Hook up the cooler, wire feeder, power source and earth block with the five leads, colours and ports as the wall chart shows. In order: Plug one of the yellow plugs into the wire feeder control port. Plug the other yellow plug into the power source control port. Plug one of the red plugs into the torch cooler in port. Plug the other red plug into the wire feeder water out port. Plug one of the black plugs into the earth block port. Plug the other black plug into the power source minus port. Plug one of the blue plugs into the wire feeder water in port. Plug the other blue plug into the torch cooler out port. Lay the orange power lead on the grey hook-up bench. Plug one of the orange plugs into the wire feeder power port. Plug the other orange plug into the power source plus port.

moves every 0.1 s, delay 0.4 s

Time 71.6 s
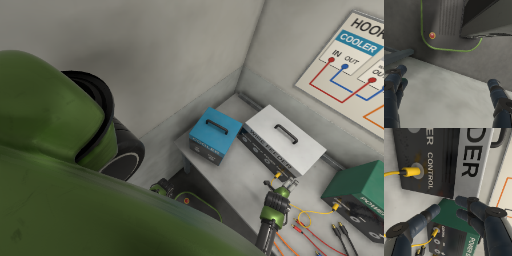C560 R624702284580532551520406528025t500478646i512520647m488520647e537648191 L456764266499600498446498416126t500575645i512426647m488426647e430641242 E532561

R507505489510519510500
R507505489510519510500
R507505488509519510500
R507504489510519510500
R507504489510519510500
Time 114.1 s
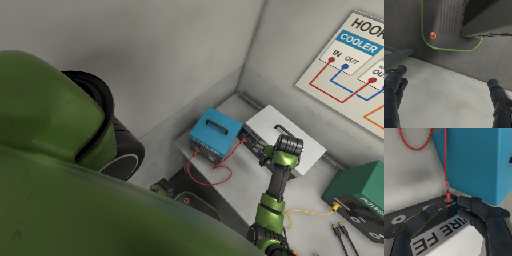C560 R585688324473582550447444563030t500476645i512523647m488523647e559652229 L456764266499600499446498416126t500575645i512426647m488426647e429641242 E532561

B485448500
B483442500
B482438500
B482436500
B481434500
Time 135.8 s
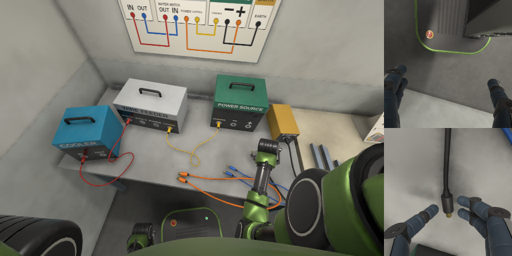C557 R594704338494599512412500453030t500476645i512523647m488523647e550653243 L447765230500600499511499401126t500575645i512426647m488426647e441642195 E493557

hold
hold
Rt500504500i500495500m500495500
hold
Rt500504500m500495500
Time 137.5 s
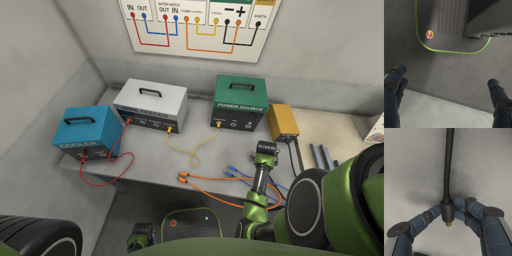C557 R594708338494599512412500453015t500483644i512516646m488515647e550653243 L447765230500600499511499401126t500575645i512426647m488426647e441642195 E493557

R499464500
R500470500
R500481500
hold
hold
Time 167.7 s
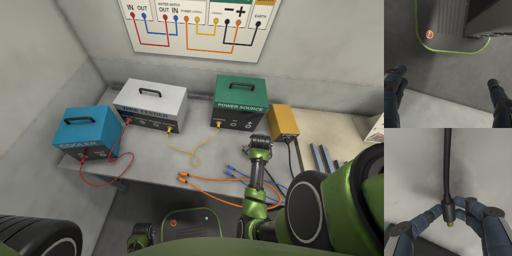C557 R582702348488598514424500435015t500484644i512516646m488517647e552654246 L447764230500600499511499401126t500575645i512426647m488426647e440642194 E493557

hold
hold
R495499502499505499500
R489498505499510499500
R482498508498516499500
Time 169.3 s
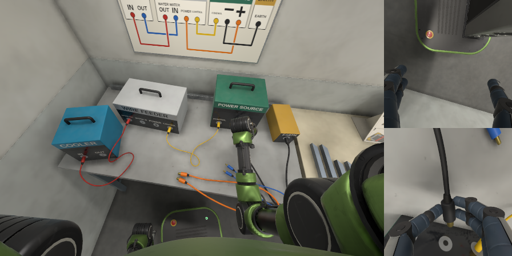C557 R568692356497599513402500478015t500484644i512516646m488517647e554654261 L447764230500600499511499401126t500575645i512426647m488426647e440642194 E493557

R499507526499514500500
R502507527
R502505520
hold
hold
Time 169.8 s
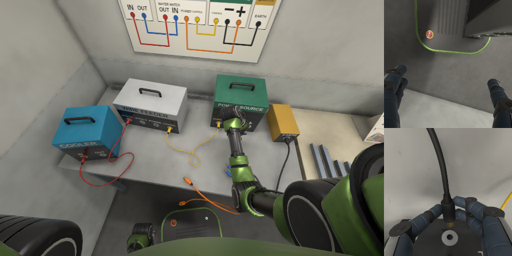C557 R563693366501600509401500510015t500484644i512516646m488517647e552651277 L447764230500600499511499401126t500575645i512426647m488426647e441642194 E493557

hold
hold
hold
hold
hold
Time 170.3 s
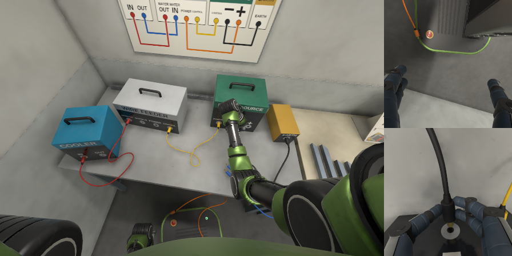C557 R563696373502600509401500516015t500484644i512516646m488517647e551648285 L447764230500600498511498401126t500575645i512426647m488426647e441642194 E493557

hold
hold
hold
hold
hold
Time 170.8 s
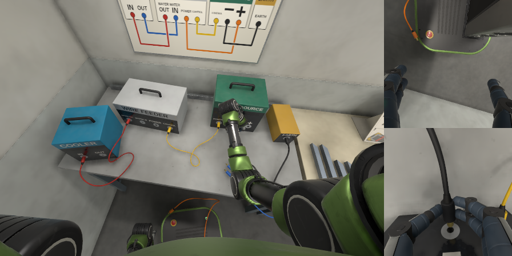C557 R563696373502600509401500516015t500484644i512516646m488517647e551648285 L447764230500600498511498401126t500575645i512426647m488426647e441642194 E493557

hold
hold
hold
hold
Rt500527486i500474487m500473487
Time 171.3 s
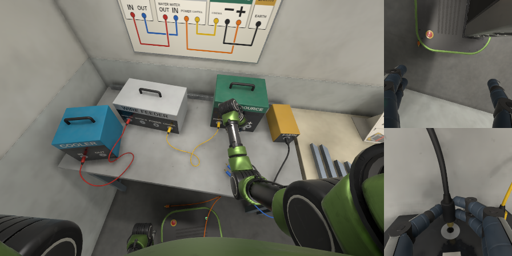C557 R563696373502600509401500516015t500484644i512516646m488517647e551648285 L447764230500600498511498401126t500575645i512426647m488426647e441642194 E493557

hold
hold
hold
R501499501
R502500503
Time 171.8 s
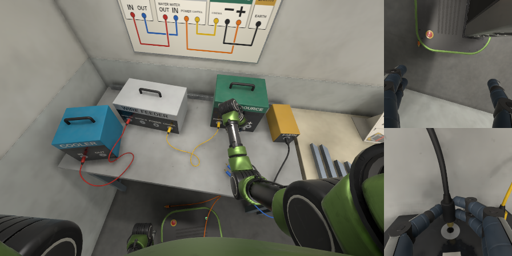C557 R563696373502600509401500516015t500484644i512516646m488517647e551648285 L447764230500600498511498401126t500575645i512426647m488426647e441642194 E493557

R502500506
R502500507
R502500507
R502500507500501500500
R501499506
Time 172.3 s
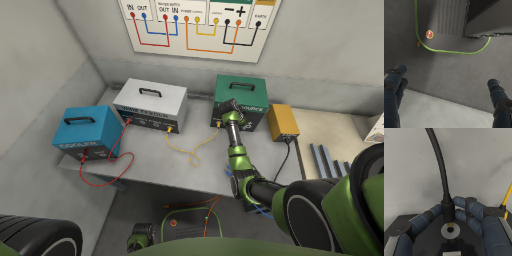C557 R564696374502600509401500516015t500484644i512516646m488517647e552648286 L447764230500600498511498401126t500575645i512426647m488426647e441642194 E493557

R501499507
R501499507
R501499507
hold
hold
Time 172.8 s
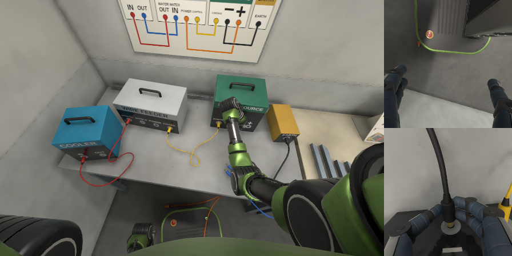C557 R564696377502600509401500517015t500484644i512516646m488517647e552646290 L447764230500600498511498401126t500575645i512426647m488426647e441642194 E493557

R501499502
hold
hold
hold
R501499502
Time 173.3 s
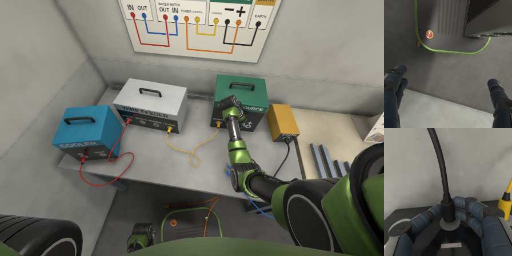C557 R565696379502600509401500517015t500484644i512516646m488517647e552646292 L447764230500600499511499401126t500575645i512426647m488426647e441642194 E493557

R501499504
R502499507
R502499509
R502499510
R502499511
R502499511
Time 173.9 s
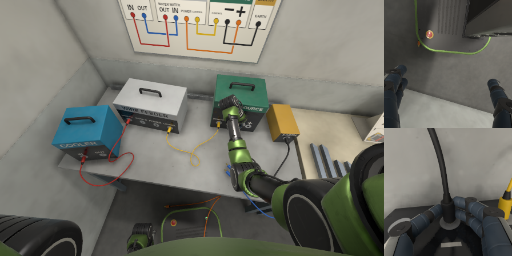C557 R565696380502600508401500517015t500484644i512516646m488517646e552645292 L447764230500600499511499401126t500575645i512426647m488426647e441642194 E493557

hold
hold
R502499510
R502499507
R501499504
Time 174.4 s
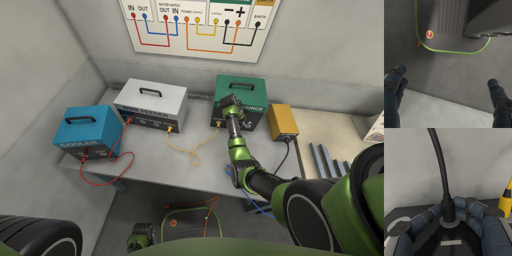C556 R565696383502600508401500517015t500484644i512516646m488517646e552644296 L447765231500600499511499401126t500575645i512426647m488426647e441642196 E493557

R501499501t500526487i500474486
R500499499
hold
hold
hold
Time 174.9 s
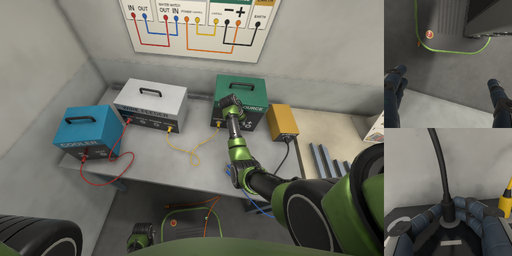C557 R565696382502600508401500517015t500484644i512516646m488517646e552644296 L447765231500600499511499401126t500575645i512426647m488426647e441642196 E493557

R500499500504500500500
R501499500507500500500
R501499502507500499500
R501499505
R502498508
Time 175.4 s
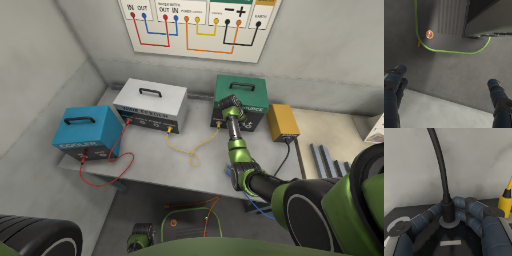C557 R565696380502600509401500517015t500484644i512516646m488516646e552645292 L447764230500600499511499401126t500575645i512426647m488426647e441642194 E493557

R502498509
R502498509
hold
hold
hold
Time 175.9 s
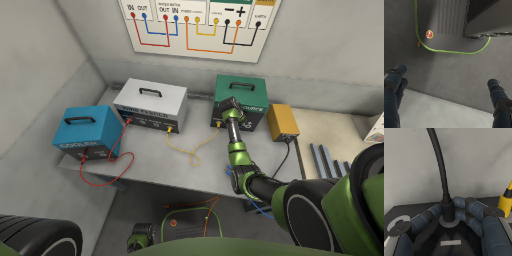C557 R565696382503599515401500517015t500484644i512516646m488516646e552646291 L447765230500600499511499401126t500575645i512426647m488426647e441642195 E493557

R501499504
R501499500
R501499498
R500499496
hold
hold
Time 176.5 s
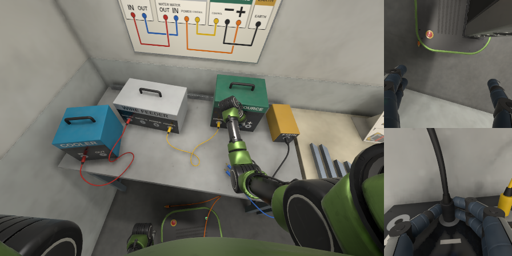C557 R565696382503599515401500517015t500484644i512516646m488516646e552646291 L447765230500600499511499401126t500575645i512426647m488426647e441642195 E493557

hold
R500499498
R500499499t500521491i500481491m500479490
Rt500507498i500493498m500493498
Rt500499500i500501500m500501500
Rt500498500i500502500m500502500
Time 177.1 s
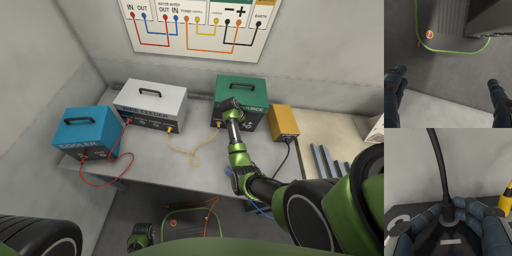C557 R565696380503599516401500517015t500484645i512516646m488516646e552647288 L447764229500600498511498401126t500575645i512426647m488426647e441642194 E493557

Rt500497500i500503500m500503500
Rt500496500i500503500m500504500
Ri500503500
Rm500503500
Rt500498500i500502500
Ri500502500
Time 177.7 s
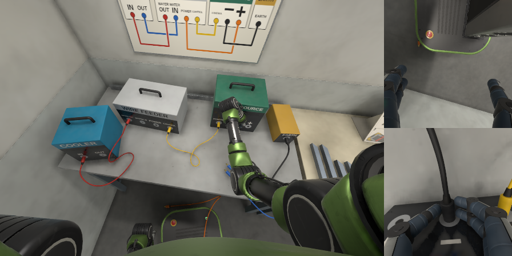C557 R565696381503599515401500517022t500480645i512519646m488520647e552647289 L447764230500600498511498401126t500575645i512426647m488426647e441642194 E493557

hold
Rt500499500
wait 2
R500486493t500502500i500499500m500498499
R498473484t500508498i500495499m500493498
R496465469t500501500i500499500m500498500
R494467457t500508498i500494499m500493499
R494475454t500498501i500500501m500501501
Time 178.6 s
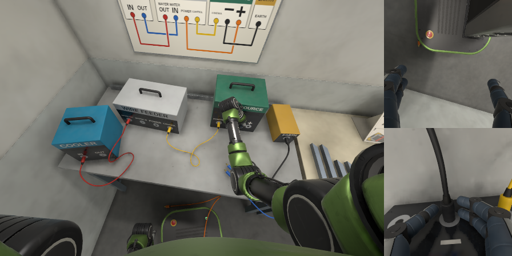C557 R565696381503599515401500517030t500476645i512523646m488523647e552647289 L447764230500600498511498401126t500575645i512426647m488426647e441642194 E493557

R494483460t500503499i500498499m500497499
R496491474t500496502i500502501m500503501
R498496487t500497501
Rt500497501
hold
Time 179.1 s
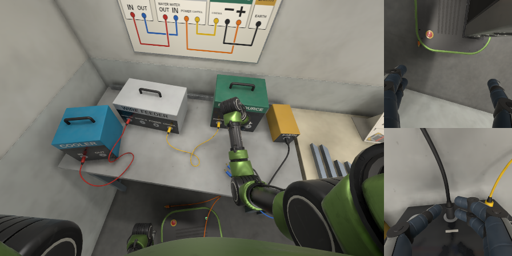C557 R563684369503599516401500517018t500482644i512518646m488517646e552650279 L447764230500600498511498401126t500575645i512426647m488426647e441642194 E493557

hold
hold
B500503500
B500513500
B500526500
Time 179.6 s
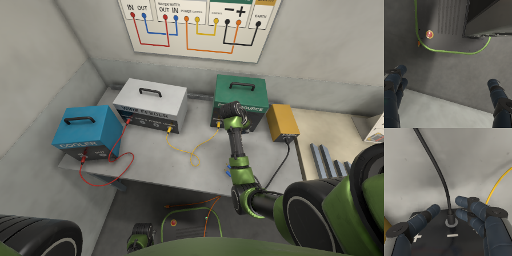C557 R562682362503599516401500517024t500479645i512520647m488520647e552651274 L447764230500600498511498401126t500575645i512426647m488426647e441642194 E493557

B500539500
B500549500
B500557499
B500561499
B500560500
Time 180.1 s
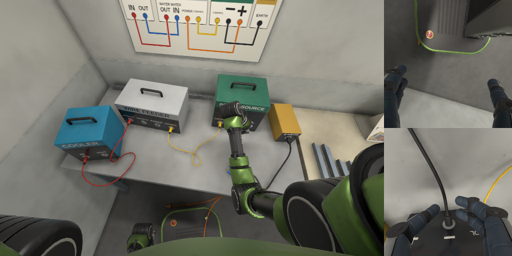C557 R561683362502599515401499517024t500479645i512520647m488520647e549651274 L445764229499600498511499401126t500575645i512426647m488426647e438642194 E493557

B500556500
B500549500
B500540500
B500527500
B500514499
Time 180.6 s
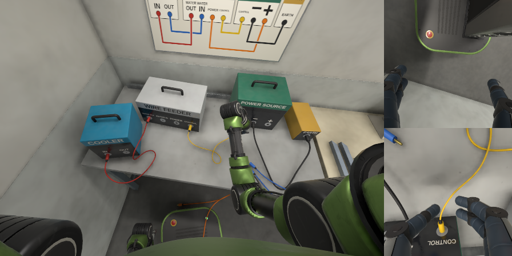C557 R562682362503599516401500517024t500479645i512520647m488520647e553651274 L447765230500600499511499401126t500575645i512426647m488426647e441642194 E493557

hold
hold
hold
hold
hold
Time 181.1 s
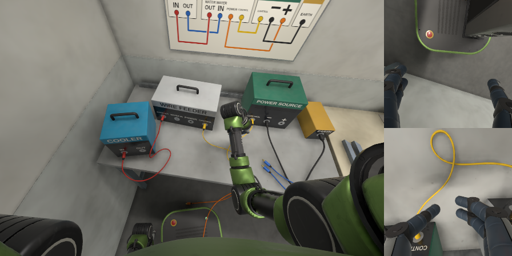C557 R563682362503599516401501517024t500479645i512520647m488520647e554651274 L448765230501600499511499401126t500575645i512426647m488426647e443642195 E493557

hold
hold
hold
hold
hold
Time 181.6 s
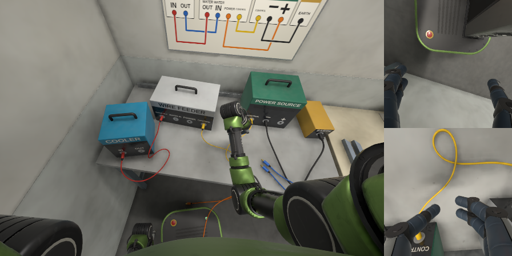C557 R562682362503599515401500517024t500479645i512520647m488520647e552651274 L447764230500600498511498401126t500575645i512426647m488426647e441642194 E493557

hold
hold
hold
hold
R508501491500495500500
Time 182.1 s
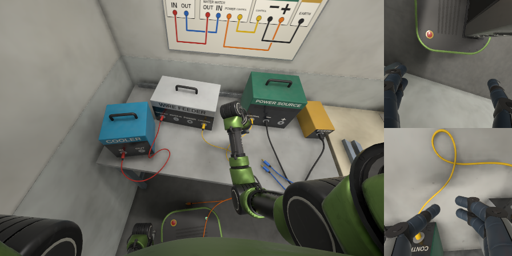C557 R562682362503599515401500517024t500479645i512520647m488520647e551651274 L447764230500600498511498401126t500575645i512426647m488426647e440642194 E493557

R517502483499490500500
R526504473499484500500
R531504468499481500500
R534505464498479500500
R536505463498478499500
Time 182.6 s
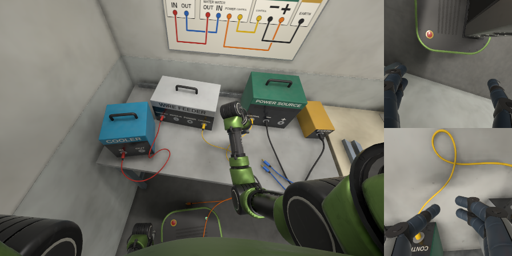C557 R562682362503599515401500516024t500479645i512520647m488520647e552652274 L447764230500600498511498401126t500575645i512426647m488426647e441642194 E493557

R536505463498478499500
R536505464499478499500
R536507464499478499500
R535509464499478498500
R535511464499478498500
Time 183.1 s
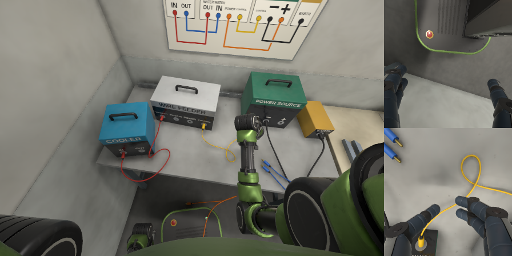C557 R576685347498599513401500485024t500479645i512520647m488520647e554654254 L447764230500600499511499401126t500575645i512426647m488426647e440642194 E493557

R534513465498478498500
R533516467498479498500
R531517469499480498500
R527517473500485498500
R522515477500490499500
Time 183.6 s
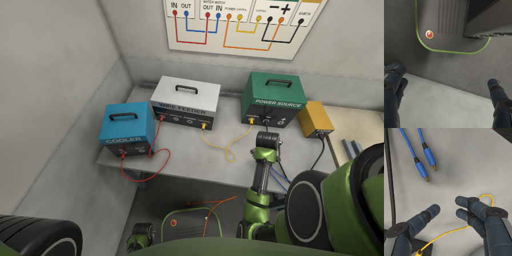C557 R591688332495599509411500454024t500479645i512520647m488520647e548653240 L447764230500600499511499401126t500575645i512426647m488426647e440642195 E493557

R514510485
hold
hold
hold
hold
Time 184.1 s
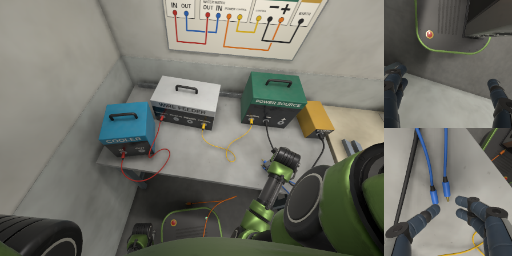C557 R603695320495600507424501435024t500479645i512520647m488520647e541652237 L447764230500600499511499401126t500575645i512426647m488426647e440642195 E493557

hold
hold
R500499501
hold
hold
R500500500
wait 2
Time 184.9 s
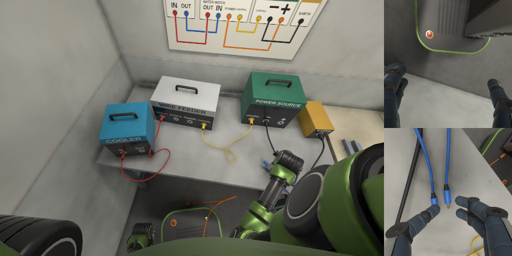C557 R604696319495600507425501434024t500479645i512520647m488520647e541652237 L447764230500600499511499401126t500575645i512426647m488426647e440642195 E493557

R500507499499500499500
R499514499499500498500
R499522499499500498500
R498524499499500498500
R499524499499500498500
R499521499
R500518499
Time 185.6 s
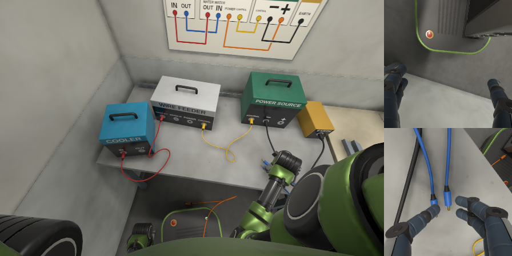C557 R604699319497600506425501434024t500479645i512520647m488520647e541652236 L447764230500600499511499401126t500575645i512426647m488426647e440642195 E493557

R500513499
R500508500
hold
R500503500
hold
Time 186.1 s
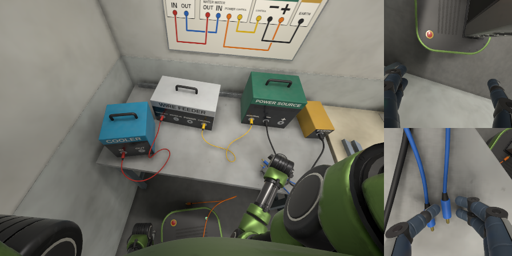C557 R604708319498600505425502434024t500479645i512520647m488520647e541651235 L447764230500600499511499401126t500575645i512426647m488426647e440642195 E493557

hold
Rt500505500i500497501m500495500
hold
Rt500505500m500495500
Rt500505500i500496500m500495500
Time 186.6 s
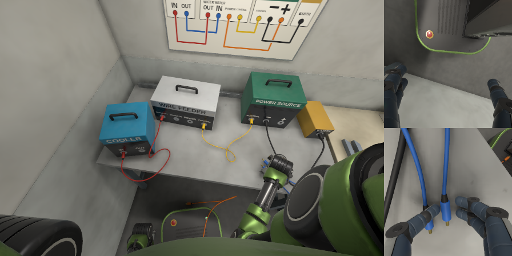C557 R604709319499600505425502434024t500479645i512520646m488520647e541651235 L447765230500600499511499401126t500575645i512426647m488426647e441642195 E493557

Rt500505500i500496500m500495500
Rt500502500i500496500m500494500
Rt500499500i500496501m500500499
Rt500504499i500499500m500496499
Rt500512495i500494498m500491496
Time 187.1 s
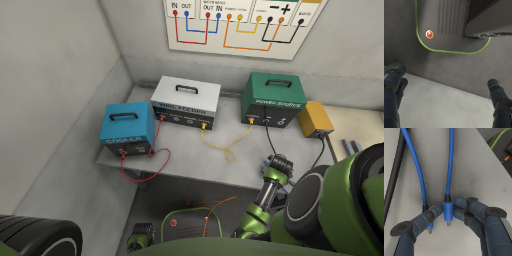C557 R604708319499600505425502434015t500485646i512518646m488514647e541651235 L447765230500600499511499401126t500575645i512426647m488426647e441642195 E493557

Rt500519492i500489496m500486495
R500499500t500520490i500487495m500484493
R500491500t500518491i500487495
R500481500
R500471500t500517492
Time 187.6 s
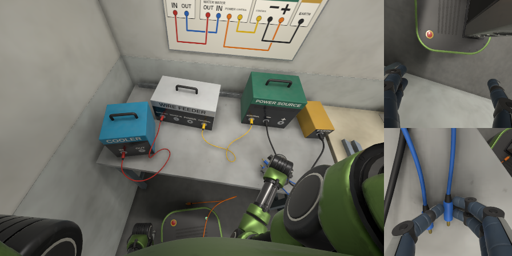C557 R604709319499600505425502434011t500487645i512515646m488513647e541651235 L447765230500600499511499401126t500575645i512426647m488426647e441642195 E493557

R500466500
R500464500
R500470500
R500481500
hold
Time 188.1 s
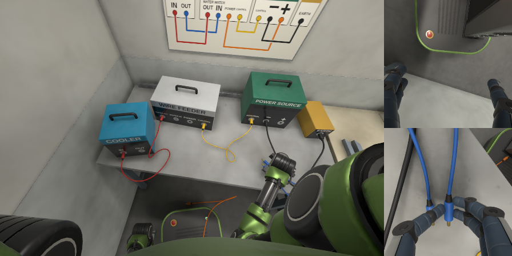C557 R604701319499600505425502434010t500488645i512515646m488513647e541651235 L447764230500600499511499401126t500575645i512426647m488426647e440642194 E493557

hold
hold
hold
hold
hold
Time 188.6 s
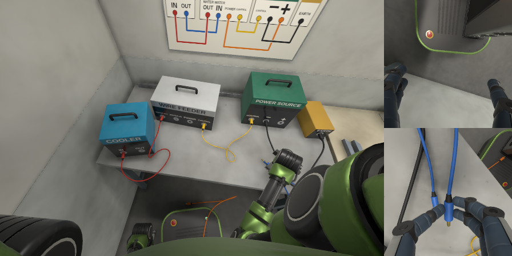C557 R604693319499600505425502434010t500488645i512515646m488513647e541651236 L447764230500600499511499401126t500575645i512426647m488426647e440642194 E493557

R498499501
R488496505500502501500t500524487i500480491m500477489
R475491510499504502500t500528484i500477489m500474487
R462487516499506503500
R452484520499508504500i500477489
R447482522500509504500
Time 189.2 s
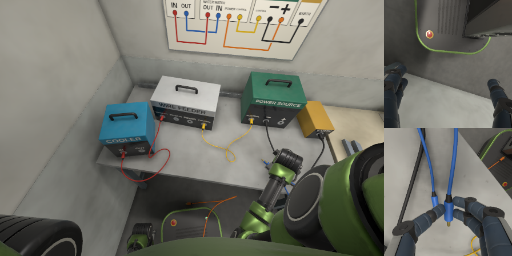C557 R604693319498600505425502434010t500488645i512515646m488513647e541651236 L447764230500600499511499401126t500575645i512426647m488426647e440642195 E493557

R444482523500510505500
R443484522500510505500
R443487523500510505500
R442490522500509505500
R441493522500509506500
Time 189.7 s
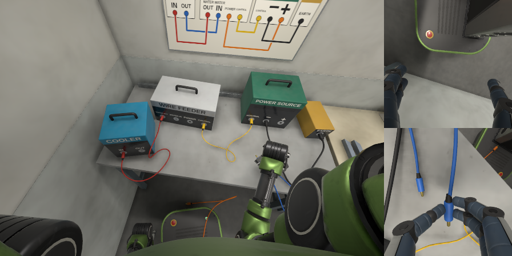C557 R588688326495600504419499441009t500488644i512515646m488513647e547652235 L447764230500600499511499401126t500575645i512426647m488426647e440642195 E493557

R440496521500509506500
R440498521500509506500
R440500522500509505500
R440500521500510505500
R440500521501510506500
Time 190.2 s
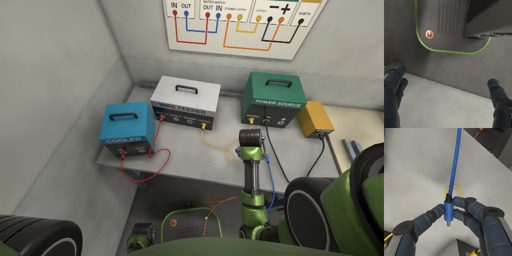C557 R564682335490599506412494453009t500488644i512515646m488513647e554653242 L447764230500600499511499401126t500575645i512426647m488426647e440642194 E493557

R441499521501509506500
R443499520501509505500
R446499519501508505500
R453500516501507504500
R463499512501506504500
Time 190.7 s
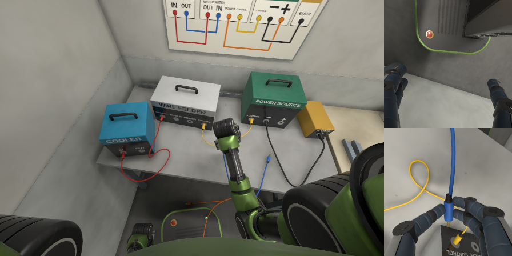C557 R538682344484598509407488466009t500488644i512515646m488513647e553654256 L447764230500600499511499401126t500575645i512426647m488426647e441642194 E493557

R478499507
R490499503
hold
hold
hold
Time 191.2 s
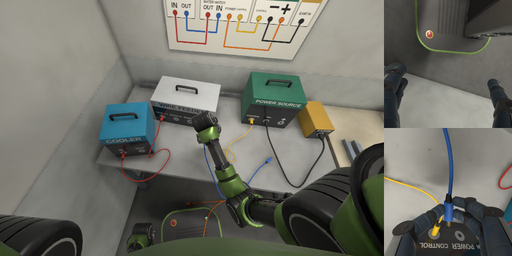C557 R515682353479597513404482478009t500488644i512515646m488513647e546652269 L447764230500600498511498401126t500575645i512426647m488426647e441642194 E493557

hold
hold
R501500499
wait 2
R491491502502501502500
R481482506504501505500
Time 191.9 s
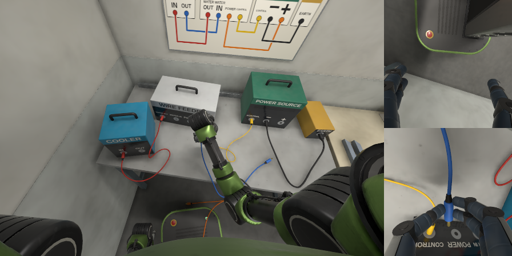C557 R514682353478597513404481478009t500488644i512515646m488513647e546652269 L447764230500600499511498401126t500575645i512426647m488426647e441642194 E493557

R466477512506502508500
R456480516506503510500i500476488
R448493519503506511500
R445506520498509511500
R447519520492512509500
R450527521488514507500
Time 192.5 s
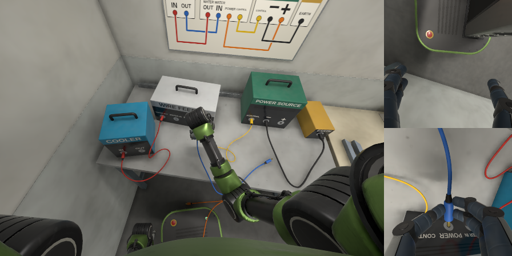C557 R504676357471594519405475479009t500488644i512515646m488513647e543651273 L447764230500600499511499401126t500575645i512426647m488426647e441642194 E493557

R455531524488514506500
R460533528490513506500
R469531534493512506500
R480528539496510506500
R493521539499507505500
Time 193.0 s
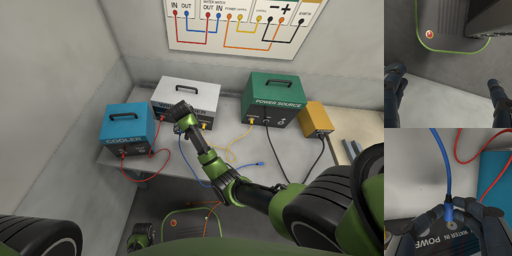C557 R482684366463592516407463498009t500488644i512515646m488513647e532645287 L447764230500600499511498401126t500575645i512426647m488426647e441642194 E493557

R502514534
R505507521
hold
hold
hold
